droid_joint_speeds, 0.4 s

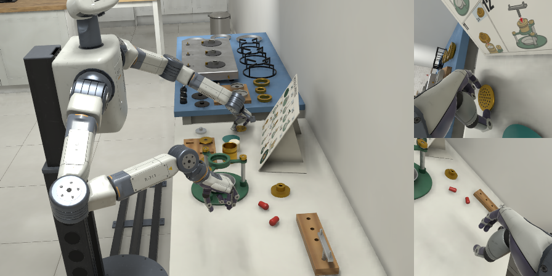R joints -14 65 2 126 50 -59 20, 436 -344 174, 0 -1 -100, 97 24 0, 38, tips 15 20 124, 23 73 126, 6 73 125, -10 40 66, -22 40 59. L joints 51 45 -78 60 27 -70 74, 576 505 5, -28 28 -92, -70 -71 0, 33, tips 14 -13 111, 15 -79 110, 7 -45 63, -10 -41 57, -21 -41 52. Torso joints 739. Base. Camera 390 -1559 1047, 1 89 -47, 100 -4 -4

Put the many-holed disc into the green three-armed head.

[0.00, 0.00, -0.01, 0.00, 0.00, 0.00, 0.00, 0.60, 0.000, 0.000, 0.000, 0.000, 0.000, 0.000, 0.000, 0.000, 0.000, 0.000, 0.000, 0.000, 0.000, 0.000, 0.000, 0.07, 0.22, 0.00, 0.68, -0.02, -0.30, 0.00, 0.81, 0.000, 0.000, 0.000, 0.000, 0.000, 0.000, 0.000, 0.000, 0.000, -0.001, -0.003, -0.002, 0.000, -0.002, -0.003, 0.001, 0.000, 0.000, 0.000]
